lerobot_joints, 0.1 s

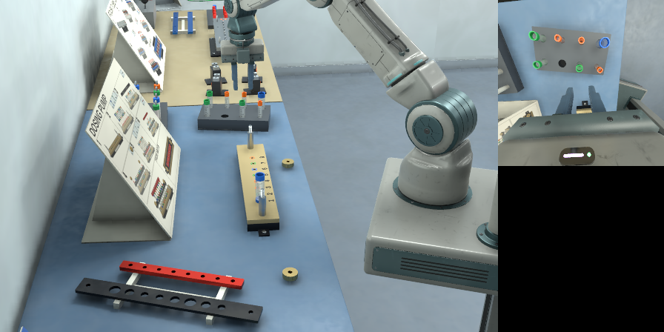R joints 23 46 -16 72 12 63 -152, 586 -337 144, 0 -1 -100, -93 -37 1, 29. Torso joints 500. Base. Camera 64 1327 844, 26 -84 -48, -96 -29 -1
{"j1.pos": 23.3, "j2.pos": 45.8, "j3.pos": -16.2, "j4.pos": 72.2, "j5.pos": 12.3, "j6.pos": 63.5, "j7.pos": -151.7, "grip.pos": 26, "t1.pos": 500.4, "forward.pos": 0.0, "left.pos": 0.0, "turn_left.pos": 0.0}

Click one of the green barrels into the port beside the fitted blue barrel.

{"j1.pos": 26.0, "j2.pos": 50.9, "j3.pos": -15.4, "j4.pos": 65.8, "j5.pos": 12.6, "j6.pos": 64.3, "j7.pos": -152.6, "grip.pos": 26, "t1.pos": 500.5, "forward.pos": 0.0, "left.pos": 0.0, "turn_left.pos": 0.0}
